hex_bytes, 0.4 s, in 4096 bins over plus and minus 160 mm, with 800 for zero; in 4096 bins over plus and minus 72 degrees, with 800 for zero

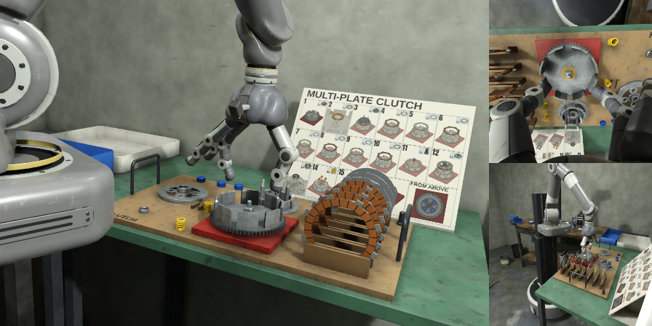R 33 238 820, 0 100 0, -87 0 50, 79, tips 0 -52 176, 30 125 157, 0 50 178, -30 125 157. Camera 360, 2 25 97, 100 -7 0

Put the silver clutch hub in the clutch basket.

3D689167D809801B5C796800800800800800800800800800800800800
